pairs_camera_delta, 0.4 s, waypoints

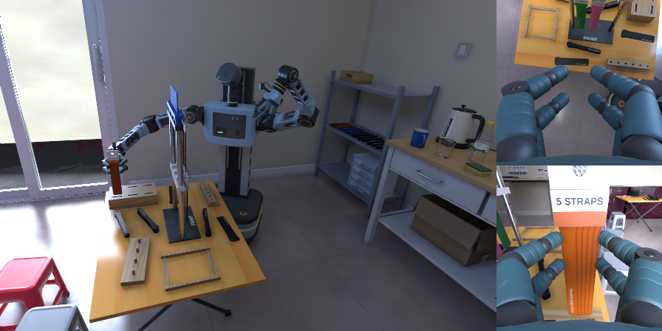R -639 14 1426, 32 42 -85, -95 7 -32, 35, tips 18 -25 130, 19 27 131, -19 26 131, -19 -25 131. L 51 -206 1292, -54 83 10, -45 -39 81, 22, tips 19 19 131, 19 -19 131, -19 -20 131, -19 19 130. Base. Camera 1303, 6 -91 -40

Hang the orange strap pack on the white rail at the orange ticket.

R: position x=+145 y=-35 z=+7 rotation rx=-1.9 ry=+14.9 rz=+6.1 grip=-15 thumb thumb_x=+0 thumb_y=+24 thumb_z=-10 index index_x=+0 index_y=-37 index_z=-18 middle middle_x=+0 middle_y=-38 middle_z=-18 ring ring_x=+0 ring_y=+36 ring_z=-17 | L: position x=+0 y=+0 z=+0 rotation rx=+0.0 ry=+0.0 rz=+0.1 grip=+1 thumb thumb_x=+0 thumb_y=+0 thumb_z=+0 index index_x=+0 index_y=-1 index_z=+0 middle middle_x=+0 middle_y=+0 middle_z=+0 ring ring_x=+0 ring_y=+0 ring_z=+0 | base forward=+0 left=+0 turn_left=+0.0
